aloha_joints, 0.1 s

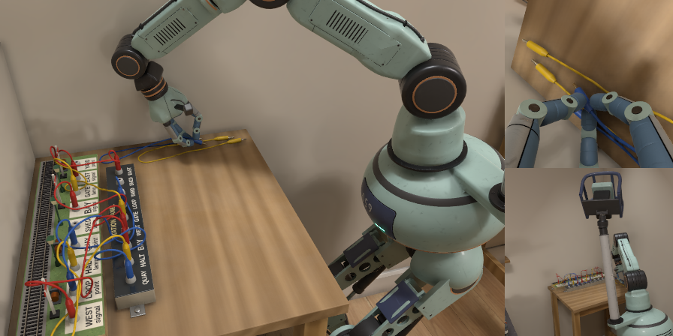R joints 26 43 75 -9 76 -22, 410 -272 28, -45 -4 -89, 89 -1 -45, 6, tips 0 -12 145, 8 5 146, -10 6 146. Torso joints 193. Base. Camera 557 744 612, -24 -80 -55, -96 29 0
[0.447, 0.758, 1.300, -0.157, 1.325, -0.381, 0.04, 0.000, -0.012, 0.145, 0.008, 0.005, 0.146, -0.010, 0.006, 0.146, 0.193, 0.000, 0.000, 0.000]

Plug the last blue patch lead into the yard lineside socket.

[0.479, 0.643, 1.464, -0.100, 1.142, -0.421, 0.00, 0.000, -0.004, 0.142, -0.004, -0.002, 0.138, 0.003, -0.002, 0.138, 0.193, 0.000, 0.000, 0.000]
